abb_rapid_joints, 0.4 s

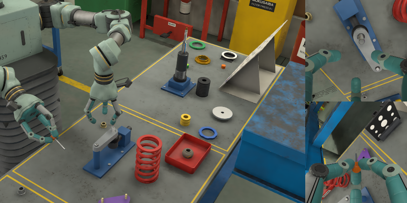R joints 55 35 -40 130 163 117 -3, 593 -181 243, 90 8 -44, -40 -26 -88, 8, tips 0 -11 146, 10 6 146, -11 6 146. L joints 100 14 -93 74 -117 112 35, 566 46 178, 0 -1 -100, 98 20 0, 56, tips 0 36 147, 31 -18 147, -31 -18 146. Torso joints 253. Base. Camera 1343 -671 995, -51 64 -57, 75 66 7
T_ROB_R: MoveAbsJ [54.8,34.6,-39.5,129.8,163.2,116.7,-3.4], vmax, fine, tool0;
T_ROB_R: g_MoveTo 8.1;
T_ROB_R: Set_thumb [0.0,-11.5,145.8];
T_ROB_R: Set_index [10.4,6.5,146.0];
T_ROB_R: Set_middle [-10.9,6.1,146.1];
T_ROB_L: MoveAbsJ [100.1,14.1,-92.7,74.5,-117.2,111.9,35.5], vmax, fine, tool0;
T_ROB_L: g_MoveTo 55.8;
T_ROB_L: Set_thumb [0.0,35.9,146.7];
T_ROB_L: Set_index [31.1,-17.9,146.8];
T_ROB_L: Set_middle [-31.0,-18.1,146.3];
Set_torso [252.7];
Set_base [0.0,0.0,0.0];

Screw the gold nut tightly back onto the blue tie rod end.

T_ROB_R: g_MoveTo 0.0;
T_ROB_R: Set_thumb [0.0,-1.3,140.6];
T_ROB_R: Set_index [-8.4,-0.7,135.0];
T_ROB_R: Set_middle [8.4,-3.6,134.1];
T_ROB_L: MoveAbsJ [98.1,29.8,-91.4,101.4,-118.7,110.7,45.4], vmax, fine, tool0;
T_ROB_L: g_MoveTo 55.6;
T_ROB_L: Set_thumb [0.0,36.4,146.8];
T_ROB_L: Set_index [31.7,-17.6,146.5];
T_ROB_L: Set_middle [-30.7,-18.1,146.3];
